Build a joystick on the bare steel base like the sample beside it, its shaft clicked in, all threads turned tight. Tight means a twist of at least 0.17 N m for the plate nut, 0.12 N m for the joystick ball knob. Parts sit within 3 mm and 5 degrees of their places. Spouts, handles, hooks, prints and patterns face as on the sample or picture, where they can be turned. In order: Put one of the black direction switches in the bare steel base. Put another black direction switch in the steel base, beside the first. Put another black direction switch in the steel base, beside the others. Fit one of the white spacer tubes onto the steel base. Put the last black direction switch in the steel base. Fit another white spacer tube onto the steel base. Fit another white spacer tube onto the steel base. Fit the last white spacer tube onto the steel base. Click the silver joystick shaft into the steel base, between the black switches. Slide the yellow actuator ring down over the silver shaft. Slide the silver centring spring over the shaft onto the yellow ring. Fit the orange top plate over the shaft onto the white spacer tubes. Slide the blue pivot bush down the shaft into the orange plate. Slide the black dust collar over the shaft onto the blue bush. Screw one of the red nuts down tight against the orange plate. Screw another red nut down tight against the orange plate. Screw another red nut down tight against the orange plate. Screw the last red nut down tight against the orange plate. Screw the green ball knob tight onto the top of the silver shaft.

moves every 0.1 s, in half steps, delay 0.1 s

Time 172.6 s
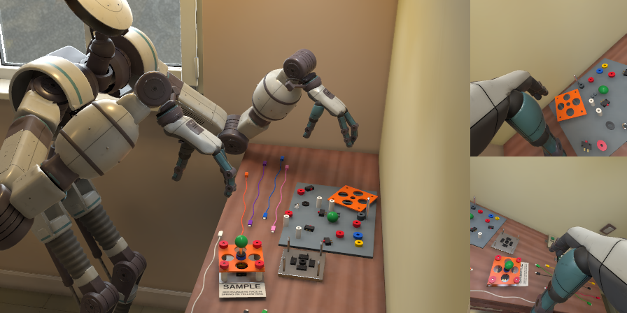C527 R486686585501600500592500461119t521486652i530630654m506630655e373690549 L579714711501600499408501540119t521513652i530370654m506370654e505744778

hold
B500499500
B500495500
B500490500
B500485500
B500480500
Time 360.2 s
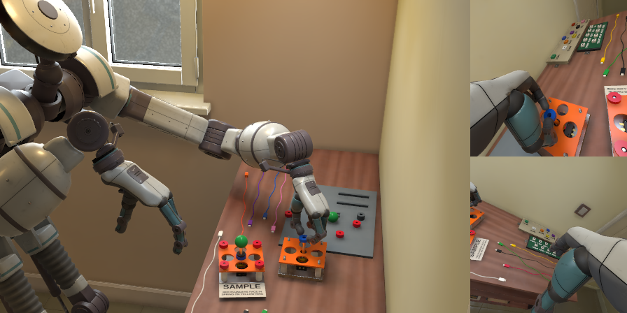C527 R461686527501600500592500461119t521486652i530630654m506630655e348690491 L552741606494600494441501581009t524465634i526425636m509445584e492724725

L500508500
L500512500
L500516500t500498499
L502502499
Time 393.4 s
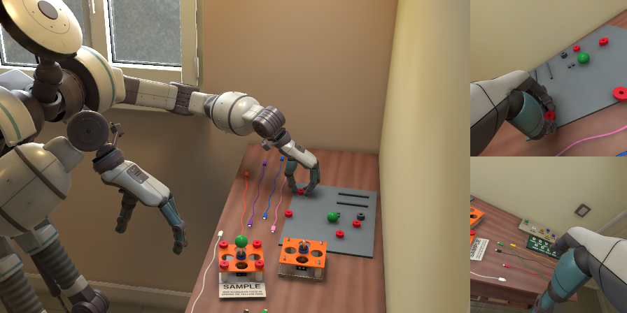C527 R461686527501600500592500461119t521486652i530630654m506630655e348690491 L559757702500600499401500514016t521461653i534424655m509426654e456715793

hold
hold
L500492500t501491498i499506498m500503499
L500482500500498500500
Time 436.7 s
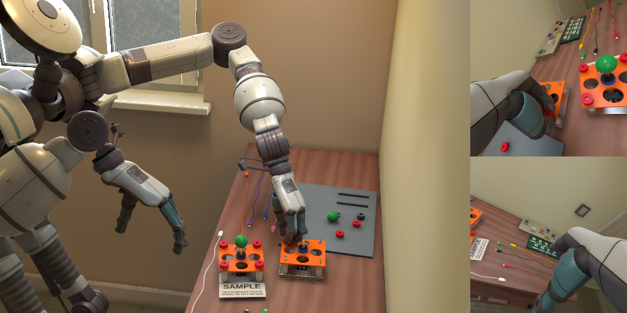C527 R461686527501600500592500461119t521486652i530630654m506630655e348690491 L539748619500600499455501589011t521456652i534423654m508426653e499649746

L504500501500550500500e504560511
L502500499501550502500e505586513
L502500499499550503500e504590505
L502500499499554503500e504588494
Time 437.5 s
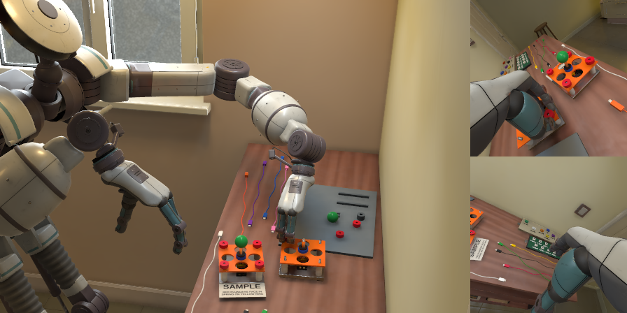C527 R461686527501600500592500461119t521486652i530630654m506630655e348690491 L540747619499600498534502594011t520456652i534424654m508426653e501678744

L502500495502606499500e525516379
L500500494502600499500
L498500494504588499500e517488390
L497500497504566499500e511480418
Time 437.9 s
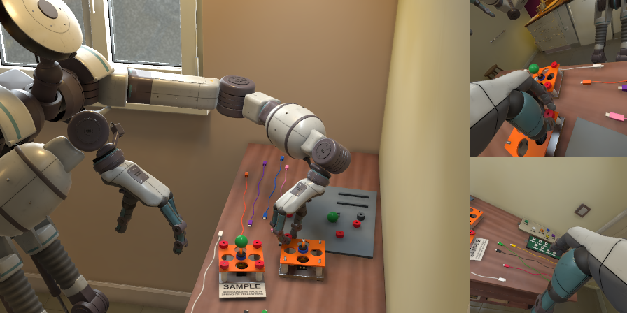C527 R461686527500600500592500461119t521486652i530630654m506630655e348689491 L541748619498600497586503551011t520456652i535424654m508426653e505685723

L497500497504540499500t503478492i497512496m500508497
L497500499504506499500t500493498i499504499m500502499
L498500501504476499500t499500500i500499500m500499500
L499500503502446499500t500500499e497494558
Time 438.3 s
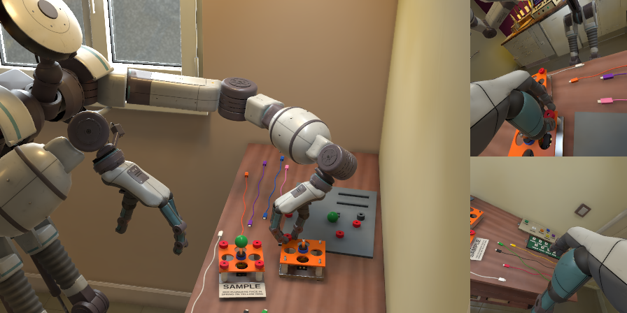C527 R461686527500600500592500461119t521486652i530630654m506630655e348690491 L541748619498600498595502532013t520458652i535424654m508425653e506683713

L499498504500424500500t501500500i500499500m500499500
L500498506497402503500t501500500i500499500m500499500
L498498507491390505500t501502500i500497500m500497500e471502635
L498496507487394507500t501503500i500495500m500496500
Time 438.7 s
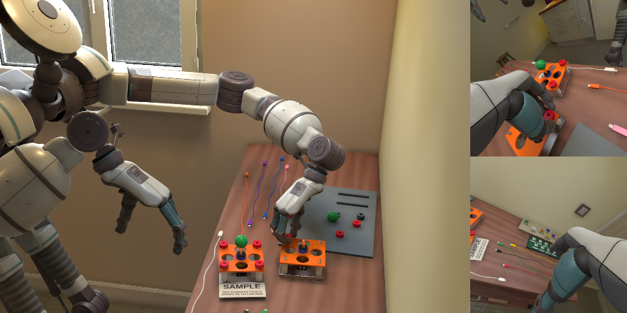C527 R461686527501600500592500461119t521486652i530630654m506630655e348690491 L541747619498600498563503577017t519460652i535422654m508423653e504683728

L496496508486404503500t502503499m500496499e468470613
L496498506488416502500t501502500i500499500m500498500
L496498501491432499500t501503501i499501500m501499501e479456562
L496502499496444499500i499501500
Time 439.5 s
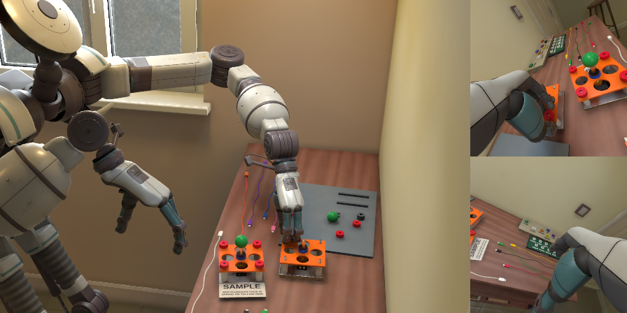C527 R461686527501600500592500461119t521486652i530630654m506630655e348690491 L539747619502600490470510595026t521465653i534419654m509419654e497670755

L495502498499450498500
L497500497499450498500
L497502499502450499500e505514485
L497502497502438499500
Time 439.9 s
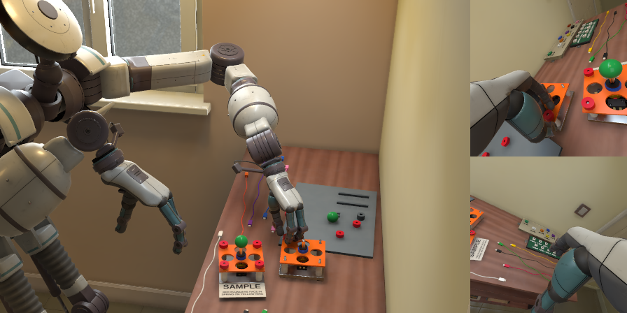C527 R461686527501600500592500461119t521486652i530630654m506630655e348690491 L538747619505599491439510579027t521466653i534419654m509418654e497669755

L496500495502424499500
L498500494501410497500e526522434
L499500492504398499500
L499500492505386502500e538516372
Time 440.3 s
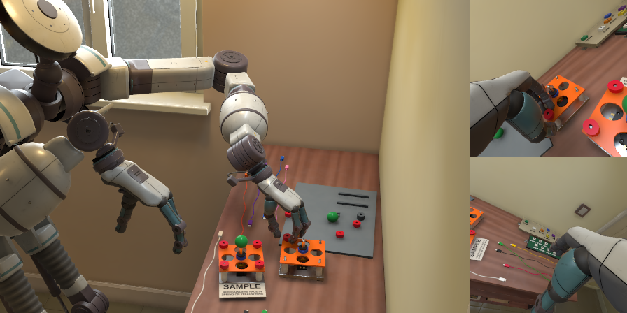C527 R461686527500600500592500461119t521486652i530630654m506630655e348690491 L538747619508600495407509536027t521466653i534418654m509418654e500673748

L499504492503382509500e533522359
L502502493502380512500e524526362
L502504493502380512500e517510367
L501502496503382508500e513468368
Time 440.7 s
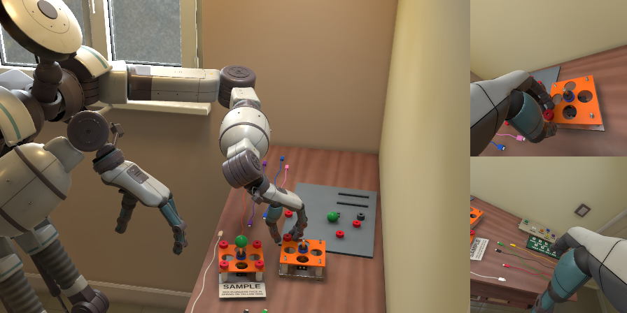C527 R461686527500600500592500461119t521486652i530630654m506630655e348690491 L539748618502600499410501457027t521466653i534418654m509418654e506677724

L502502499503394503500e508434385
L503500501505412502500t501499501i500498501m500501501e502426404
L503500501505434502500t502498500i500499500m500501500e497440431
L503500501503456501500t505489498i499503499m500504498e497462455
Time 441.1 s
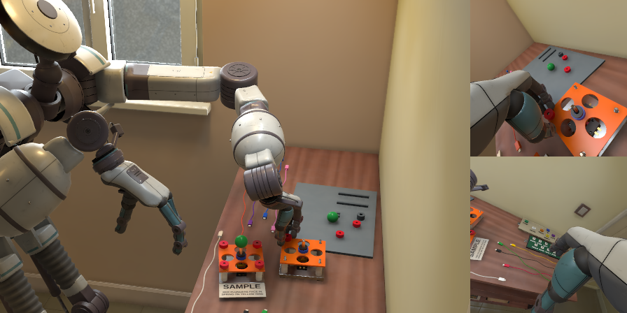C527 R461686527500600500592500461119t521486652i530630654m506630655e348690491 L539748617500600500457500410028t516467653i534419654m509418655e507668702

L504502501501476502500t507481496i499509498m500509497
Lt508482496m500507497
Lt509486497i499507499m500504499
Lt509489498m500500501
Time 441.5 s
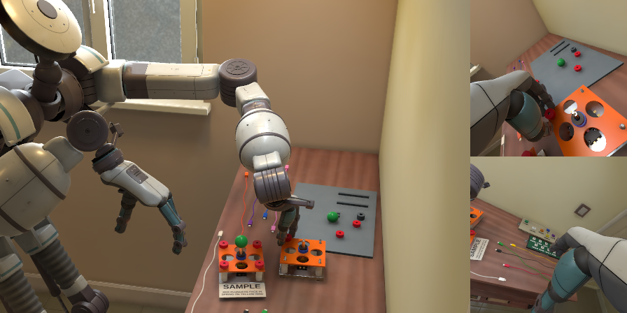C527 R461686527501600500592500461119t521486652i530630654m506630655e348690491 L539748618499600501471500404020t513463652i534420654m509425652e507664697

Lt509493499i499504499m500498501
L502502499500500500500t509494499m500498501
hold
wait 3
L504498501500512500500t508500501i500499500m500499501e499474503
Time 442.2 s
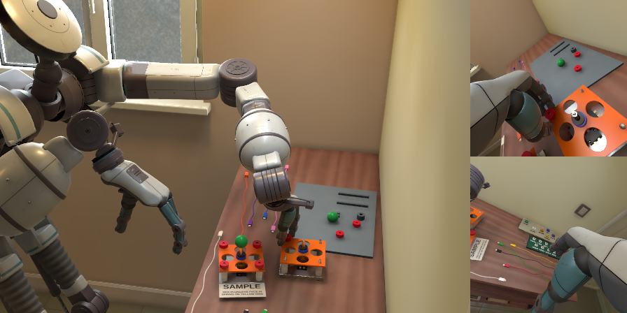C527 R461686527501600500592500461119t521486652i530630654m506630655e348690491 L539748618499600501470501405021t513463652i534420654m509423653e507664696

L507496502498528501500m500502501e499458509
L507496502498542501500m500503501
L505498502498550501500m500504500e499470534
L503500501500554500500t506491499i499503500m500502499
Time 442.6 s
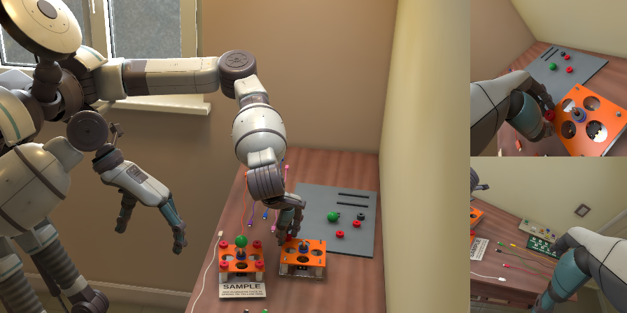C527 R461686527501600500592500461119t521486652i530630654m506630655e348690491 L539748618499600501451500413023t517465653i534419654m509424655e507658699

L503498501500556500500t504477494i498509498m500507496
L500500500500556500500t505465487i498516495m499513493e498478547
L501500502498556501500m499514493e498492556
L501498502498556501500t504468486i498515495m499515493
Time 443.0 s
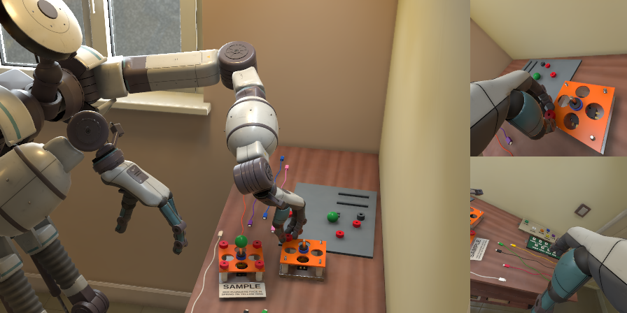C527 R461686527501600500592500461119t521486652i530630654m506630655e348690491 L539748618499600501422500437013t521458652i533422654m508426653e507654706

L501500502498556501500
L502498499497556499500t505468487i497519494m500512495
L502498499498556501500t505469487i497520493
L502498499498556501500e491490558
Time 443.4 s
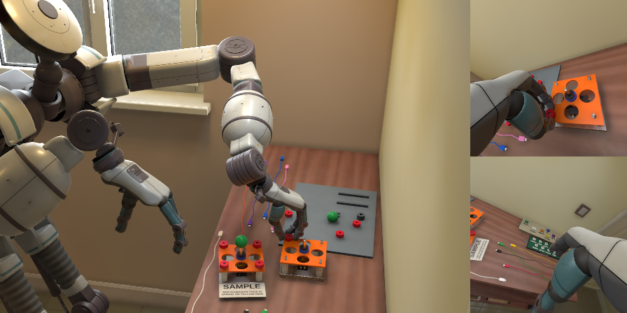C527 R461685528501600500592499461119t521486652i530630654m506630655e348690491 L539748619500600500404500471009t520456652i534421654m508431652e506653718

L502500499500556500500
L501498497498556501500t505470488m500509496
L501500497498556501500t505471488i497519493e488500557
L502500499498556501500t504472489i497518494m500508496
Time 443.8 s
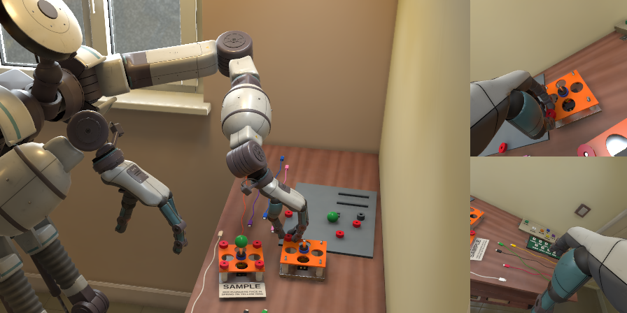C527 R461686527501600500592500461119t521486652i530630654m506630655e348690491 L539748619500600500400500509009t520456652i534421654m508431652e504652729

L502500499498554501500e487492547
L501500497498554501500t504476491i497516495m500506497
L499498498498556501500t503482494i497513496m500504499
L500500500500556500500t504478492i497515495m500505498
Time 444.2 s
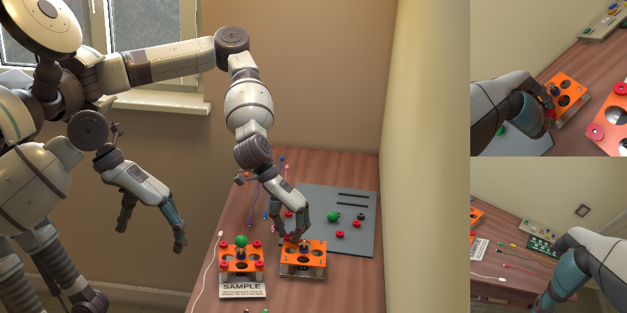C527 R461686527501600500592500461119t521486652i530630654m506630655e348689491 L539748619501600499411501546009t520456652i534421654m509431652e502651739

L499500498501556502500t504480493i497514495m500505498e490490527
L500500500499554503500t503483495i498513496m500503499
L499500498499554503500t503480493i498515495m500505498e494484508
L497500499498552501500t504476491i497517494m500507497
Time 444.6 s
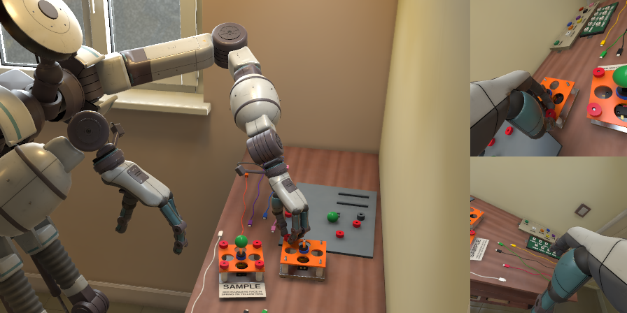C527 R461686527501600500592500461119t521486652i530630654m506630655e348690491 L540747619500600499435501576010t521456652i534421654m508430653e500649744

L498502501500552500500t504474489i497518494m500508496
L498502501500550500500e501522508
L498500501501548502500t504473489i497520493m499509496e503552514
L498502501499548503500
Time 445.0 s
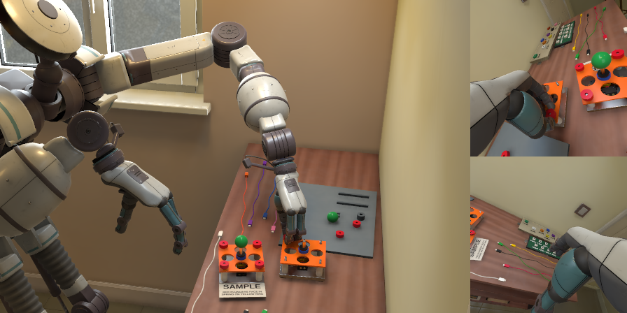C527 R461686527501600500592500461119t521486652i530630654m506630655e348690491 L540748619500600498465502594009t520455652i534421654m509431653e499649745

L498500501499552503500
L498500501501556502500
L498500501501556502500
L498500501500556500500t506475490
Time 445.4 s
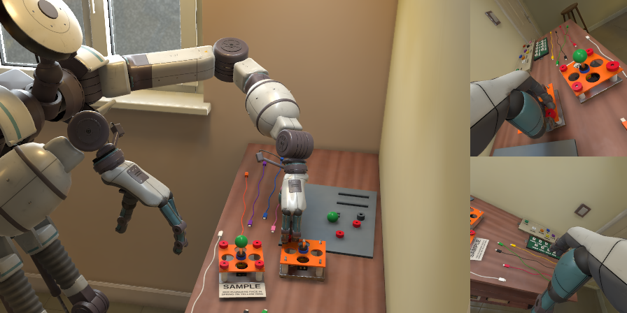C527 R461686527501600500592500461119t521486652i530630654m506630655e348690491 L540747619499600498501502600009t520455652i535421654m508431653e500662746

L498500501500556500500
L499500503502556499500t506475491m500508497e513528457
L499500503503556501500
L497500503503556501500
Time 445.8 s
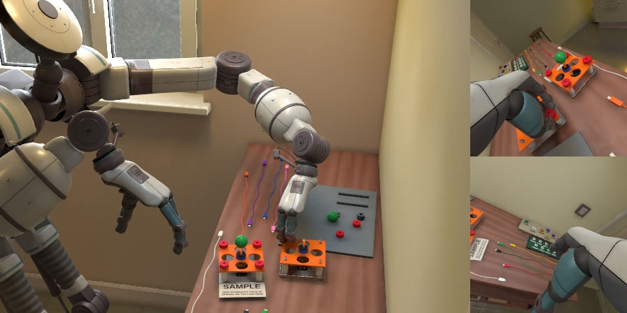C527 R461686527501600500592500461119t521486652i530630654m506630655e348689491 L541747619499600497538503592009t520455652i535421654m508431653e502671740

L497500503503556501500e514512442
L499500503502556499500t505477491m501506497
L499500503502556499500t505478492i496519494
L499500503502556499500i496518494m500505498e511504435
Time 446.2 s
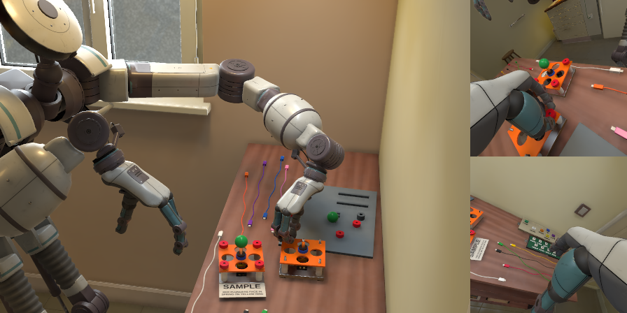C527 R461686527500600500592500461119t521486652i530630654m506630655e348689491 L541747618498600497570503571009t520455652i535421654m508431653e505674730

L499500504504556499500t505479492
L499500504504556499500m500505498
L499500504504554499500t504480493
L499500504504544501500e502494446
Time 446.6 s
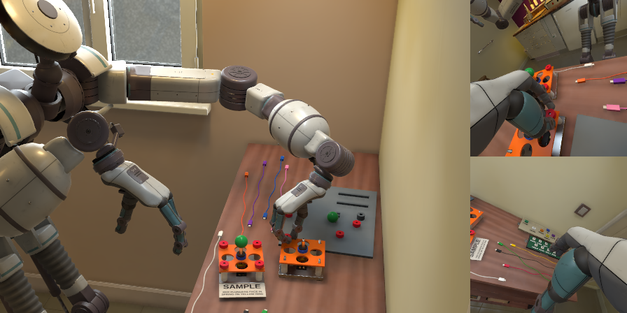C527 R461686527501600500592500461119t521486652i530630654m506630655e348689491 L541748618498600497592503540009t521456652i534421655m508431653e507675717

hold
L500500506504508499500
L500500506
L500500506502500499500
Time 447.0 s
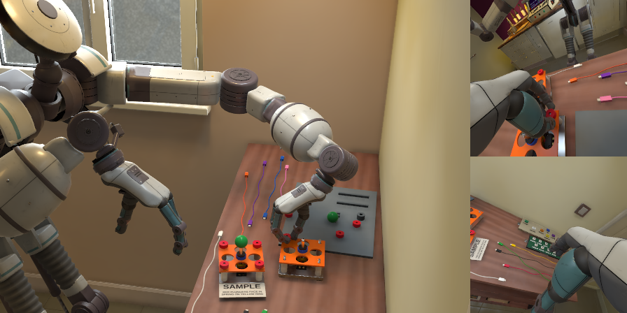C527 R461686527501600500592500461119t521486652i530630654m506630655e348689491 L541748618497600498597503525009t521456652i534421655m508431653e507675710

Lt503484495i498514496m500503499
Lt501495499i499505499m500501500
L501498508502496499500t500501500i500499500m500499500
L501498508502486499500
L501498508502472499500i500499500m500499500
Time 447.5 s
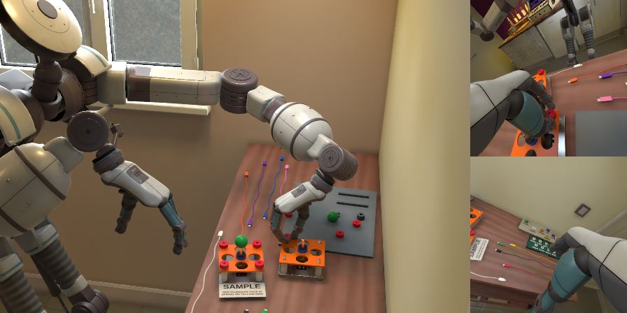C527 R461686527501600500592500461119t521486652i530630654m506630655e348689491 L541747618497600498596503527012t521458653i534420655m508430654e507675710

L501498510502448499500t500500499i500499500m500499500e497496563
L501498510502426499500t501502500i500497500m500497500e491492590
L502498512497402503500t501507500i500494500m500490500e482494623
L500498513491390505500t502509500i499494499m501489499e471494641
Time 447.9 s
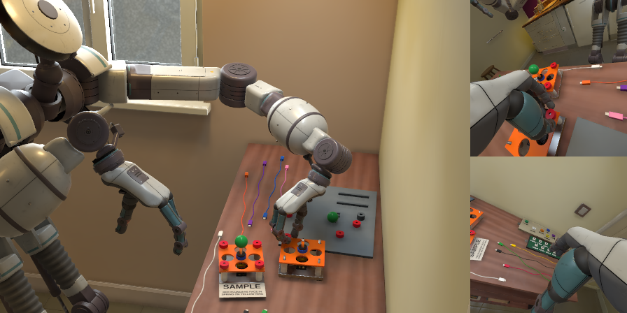C527 R461686527501600500592500461119t521486652i530630654m506630655e348690491 L541747619498600499579502562017t520459653i534417655m508426654e506674721

L498496513487392507500t501506501i500497500m501489500e467486635
L496496508489404504500i500501500m501496501e467476611
L495496504490416501500i500503500m500500501
L496498499494434500500i500503500e479458556
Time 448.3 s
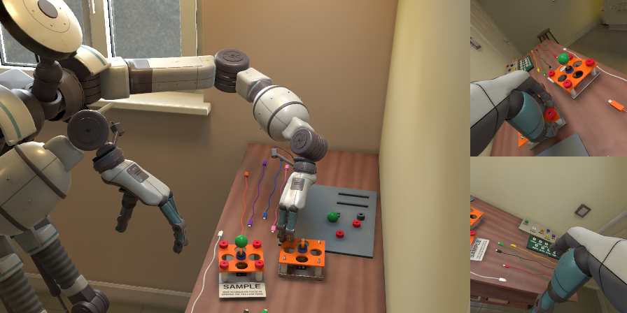C527 R461686528501600500592499461119t521486652i530630654m506630655e348689491 L541746620497600492520508598032t522467653i534414655m509416654e501671745

L496498499496448499500i500503500m500502500
L497500499497456499500i500503500
L498502501497458499500i500502500e494442506
L496498501499460498500e496444499
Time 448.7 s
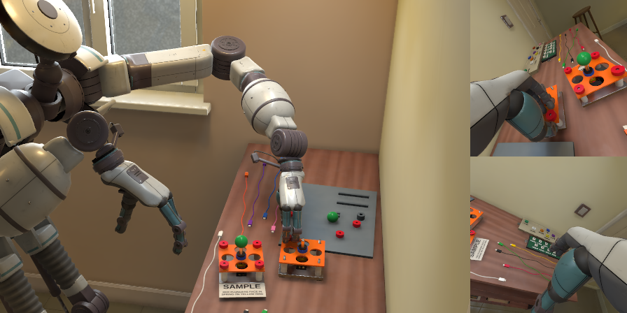C527 R461686527501600500592500461119t521486652i530630654m506630655e348690491 L540747620501599490484510598028t522467654i534418655m509418654e498662752

L494498500500460500500e496468501
L495500498500458500500e498502505
L497504499500456500500
L499502498500456500500
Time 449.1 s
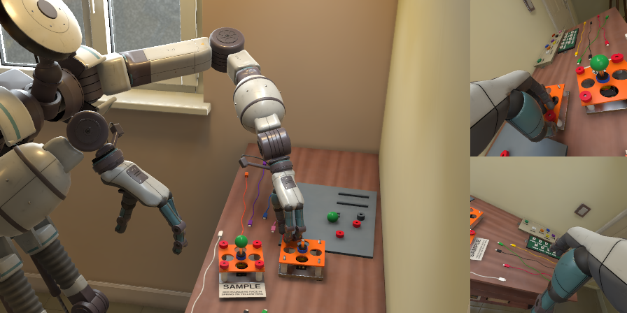C527 R461686527501600500592500461119t521486652i530630654m506630655e348690491 L539747620503599490457510590028t522467654i534418655m509418654e497656752

L497500499500458500500
L497500497502456499500
L497500497502440499500
L496500495501424497500e518526460
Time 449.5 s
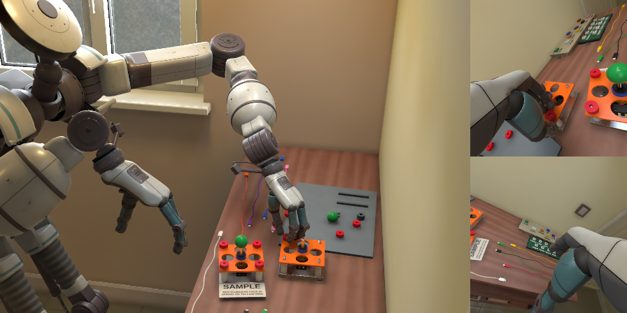C527 R461686527501600500592500461119t521486652i530630654m506630655e348689491 L539747620505600492431509572028t522467654i534418655m509418654e498660753

L498500494501410497500
L499500492503398501500e534512397
L499502490503386508500e537510369
L500502489504380511500e532514362
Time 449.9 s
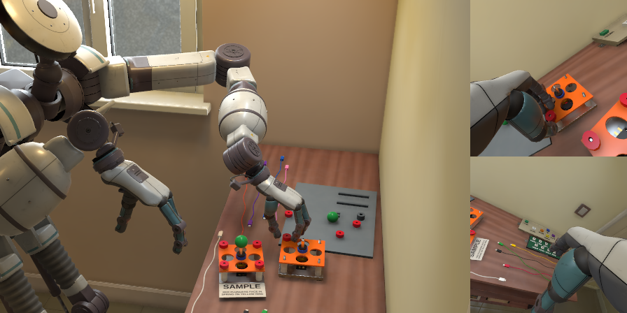C527 R461686527500600500592500461119t521486652i530630654m506630655e348689491 L539747619507600496402508516028t522467654i534418655m509418654e502665741

L502504493503380514500e524526369
L502504495501380510500e516526376
L501502497502384506500e510492376
L499498498503396503500e503448382
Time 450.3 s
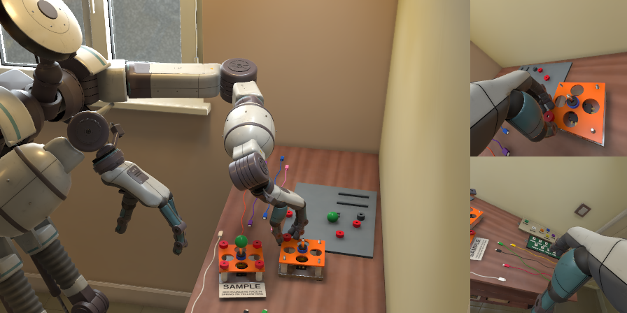C527 R461686527500600500592500461119t521486652i530630654m506630655e348690491 L539748618500600498422499438028t522467654i534418655m509418654e507669717

L499496498505414502500t500498500e497430401
L500498500504436501500t501493498i500503499m500503499e495446430
L502500499503458501500t500498500i500501500m500501500e494464453
L503500501501480502500t500498500i500501500
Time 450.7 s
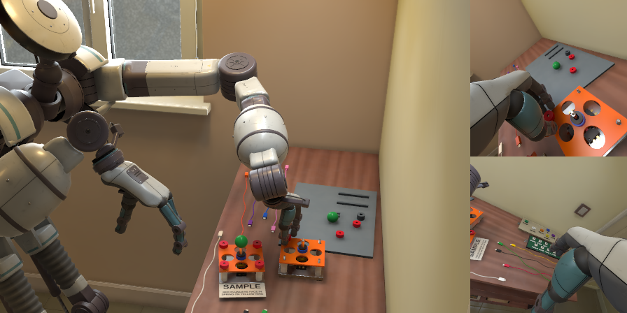C527 R461686527501600500592500461119t521486652i530630654m506630655e348690491 L539748618500600500465500406023t522463653i534419654m509419654e507660698

L500500500501494502500t500496499i500502500m500501500
Lt500501500i500501500m500501500
hold
L500500500
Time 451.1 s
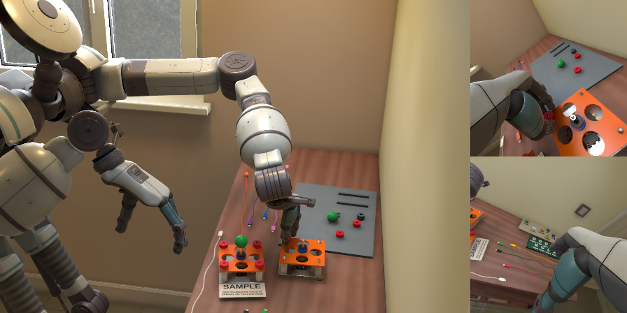C527 R461686527501600500592500461119t521486652i530630654m506630655e348690491 L540748618499600501471500404021t522462653i534421654m509420654e506657695

L500500500500506500500i500503500m500504500
L498502501500516500500i500504500m500505500
L496502501500532500500i500505500m499500500
L496500501500544500500i500505500m500499500
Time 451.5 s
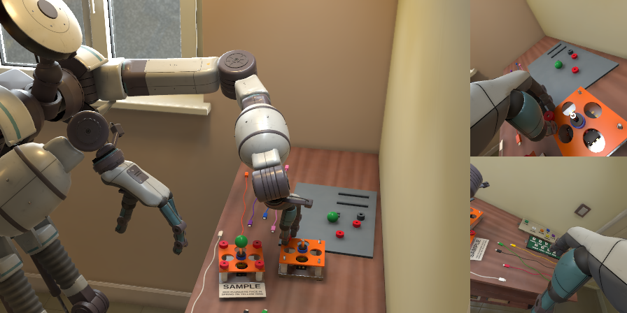C527 R461686527501600500592500461119t521486652i530630654m506630655e348689491 L539748618499600501464501407021t522464653i534423655m509422655e507657696

L498500501500552500500t500495499i499502499m500503499e499476534
L498500501500554500500t501483495i498507497m500509497
L498500501500556500500t503470490i497513495m499515494
L498500501498556501500t504466486i497518493m499516492e498480547
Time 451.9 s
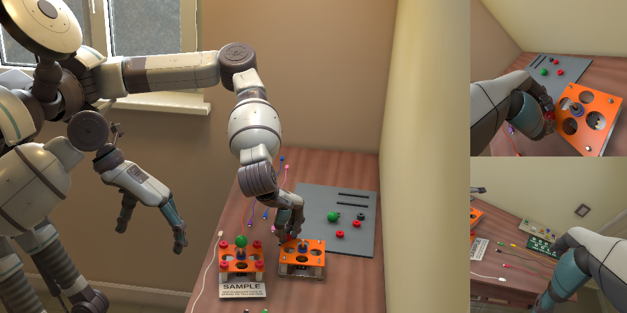C527 R461686527501600500592500461119t521486652i530630654m506630655e348690491 L539748618500600501433501426015t522460652i533425654m509425654e506653702

L501498502498554501500t503468487m499516493
L501498502498554501500t501472489i498516494m499514494
L503498501498554501500t500475491i498515495m499512495e495488553
L503498501498554501500t500474490
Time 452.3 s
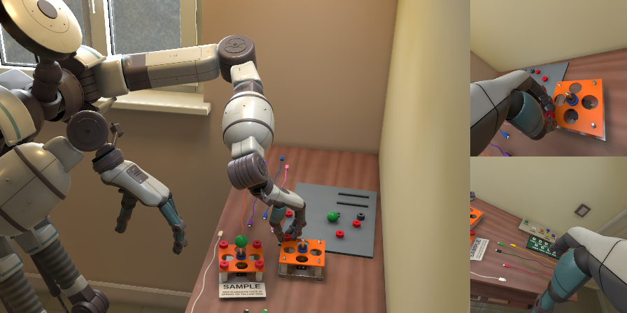C527 R461686527501600500592500461119t521486652i530630654m506630655e348690491 L539748618500600501410500456012t524458652i533426654m508426653e506650712

L501498504498554501500t500475490i498513495m500511495
L501498504498554501500t500472489i498514495m500513495e491494560
L503498503499554498500t500469487i497516494m500514494
L503498503497556499500e489492553
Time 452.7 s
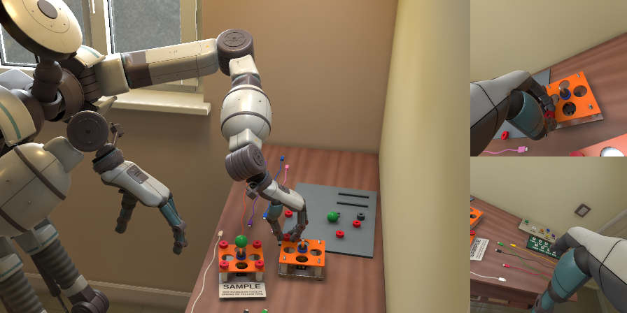C527 R461686527501600500592500461119t521486652i530630654m506630655e348690491 L539748618500600500400500493012t524459652i534426654m509427654e505649723

L503500503498556501500i497515494
L503498503498554501500t500470488
L505498502498554501500e487498549
L505498502498554501500t499471489m499513494
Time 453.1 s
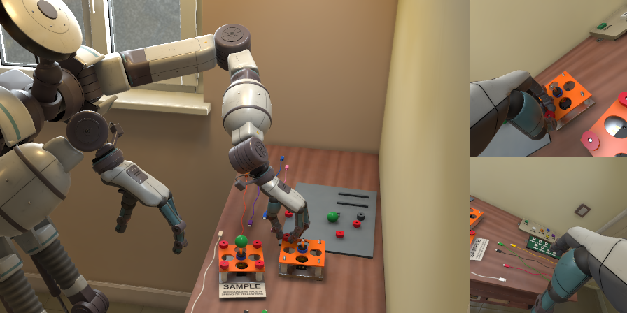C527 R461686527501600500592500461119t521486652i530630654m506630655e348690491 L539748619501600500405501531011t524459652i534426654m509427654e503648733

L505498502498554501500i497514495
L503500501498554501500
L503500501499554503500t498472489m499512494e490504533
L503500501499556503500e493512528
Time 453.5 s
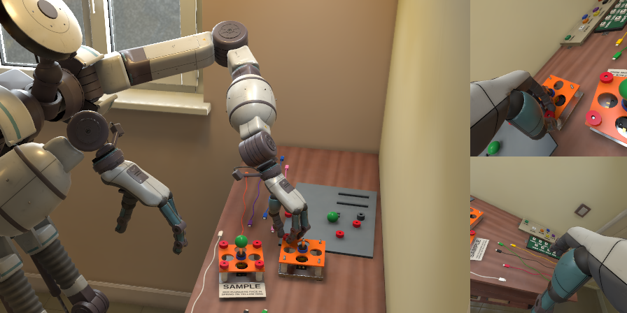C527 R461686527501600500592500461119t521486652i530630654m506630655e348690491 L539748619501600500423501564011t524458652i534426654m508427654e500647741

L503500501499554503500t497474490i497514495
L503500503499554503500
L504500501499552503500
L504500501498550501500e501532510
